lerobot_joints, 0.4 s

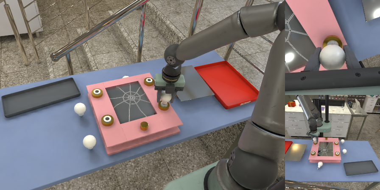R joints 45 30 57 125 -37 44 -121, 442 19 970, 0 0 -100, -38 -92 0, 46. Torso joints 560. Base. Camera -72 414 1626, 62 -34 -71, -41 -91 8
{"j1.pos": 45.1, "j2.pos": 29.6, "j3.pos": 57.2, "j4.pos": 124.9, "j5.pos": -37.0, "j6.pos": 44.2, "j7.pos": -120.8, "grip.pos": 41, "t1.pos": 560.1, "forward.pos": 0.0, "left.pos": 0.0, "turn_left.pos": 0.0}

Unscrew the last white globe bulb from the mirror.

{"j1.pos": 46.3, "j2.pos": 30.3, "j3.pos": 58.7, "j4.pos": 124.8, "j5.pos": -38.1, "j6.pos": 44.8, "j7.pos": -126.3, "grip.pos": 54, "t1.pos": 560.2, "forward.pos": 0.0, "left.pos": -0.2, "turn_left.pos": 0.0}
